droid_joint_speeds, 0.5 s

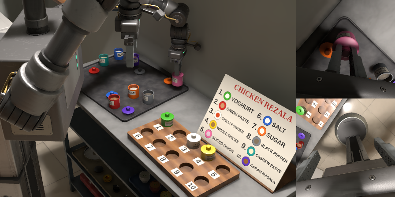R joints 146 1 -93 112 -60 50 -147, 316 24 498, 0 0 -100, 0 -100 0, 110. L joints 92 64 -121 74 -62 9 84, 475 605 100, 0 0 -100, -31 -95 0, 16. Torso joints 829. Base. Camera 418 -1132 1110, -4 83 -56, 100 4 0

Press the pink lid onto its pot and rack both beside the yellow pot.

[0.00, 0.00, 0.00, 0.00, 0.00, -0.01, 0.00, 0.00, 0.08, -0.13, 0.20, 0.52, -0.22, -0.20, 0.58, 1.00, 0.002, 0.000, 0.000, 0.000]
